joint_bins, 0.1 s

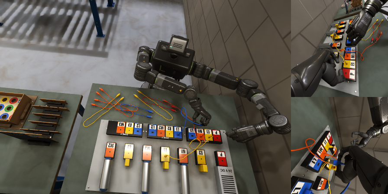R joints 137 -10 -91 73 82 -43 -15, 561 279 960, 71 13 -69, -14 99 4, 2, tips 17 34 107, 24 57 109, 7 45 62, -10 42 56, -22 42 51. L joints 151 61 -111 56 134 -98 -37, 540 442 985, -19 -18 -97, -70 71 0, 12, tips 18 -28 106, 17 -66 108, 6 -43 74, -10 -40 66, -21 -39 59. Torso joints 86. Base. Camera 905 -11 1742, -47 -8 -88, -32 95 8

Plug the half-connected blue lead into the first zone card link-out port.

123 130 127 131 107 135 132 0 128 128 128 128 128 128 128 128 128 128 128 128 128 128 128 127 128 128 128 128 128 128 32 128 128 128 128 128 128 128 128 128 128 128 128 128 128 128 128 128 128 128
